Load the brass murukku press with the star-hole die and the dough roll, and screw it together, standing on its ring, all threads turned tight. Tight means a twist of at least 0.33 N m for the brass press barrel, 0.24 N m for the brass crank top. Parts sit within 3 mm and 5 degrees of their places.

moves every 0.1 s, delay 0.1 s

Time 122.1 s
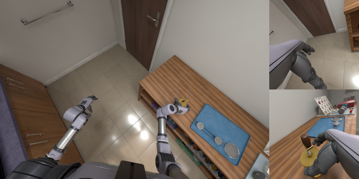C569 R604691289535567566588500453084t515498624i525593625m505601625r488542560l473538556e544652189 L412693289500600500484500401096t515512623i526395624m505394625r484394622l460398603e389629187

R498472468501482499500t500495500i501506500r500499505l500500503
R497475472501490499500t500498500r500499503
R497482480m500499500
R498490489500499500500t501501500
R499496496m500498500
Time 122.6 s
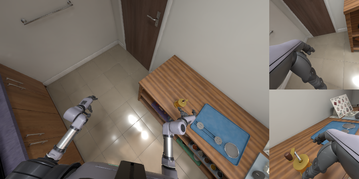C569 R602678275519566573597500475096t514492624i525601625m505606625r489540566l473538559e545647169 L412693289500600500484500401096t515512623i526395624m505394625r484394622l460398603e389629188

Rm500497500
R500500500m500497500
Rm500497500
hold
hold
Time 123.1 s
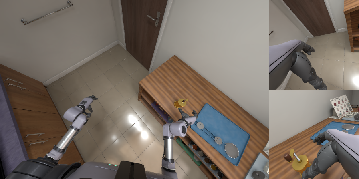C569 R601677275519566573597500475093t515493624i525601625m505601625r489540566l473538559e545647168 L412693289500600500484500401096t515512623i526395624m505394625r484394622l460398603e389629188

hold
hold
hold
hold
hold
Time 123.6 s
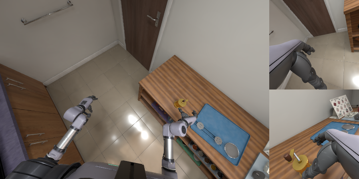C569 R601677275519566573597500475093t515493624i525601625m505601625r489540566l473538559e545647168 L412693289500600500484500401096t515512623i526395624m505394625r484394622l460398603e389629188

done
